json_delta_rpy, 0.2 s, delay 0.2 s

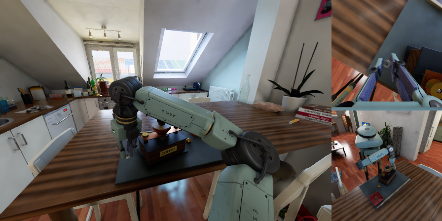R 553 243 66, 12 19 -97, 85 -52 0, 18. Base. Head 13 19. Camera 247 21 352, 92 21 -32, 22 -97 0

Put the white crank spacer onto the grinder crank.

{"arm": {"position": {"x": 0.2, "y": -0.7, "z": 43.3}, "rotation": {"roll": 0.4, "pitch": -0.2, "yaw": 0.0}, "grip": 0.13}}
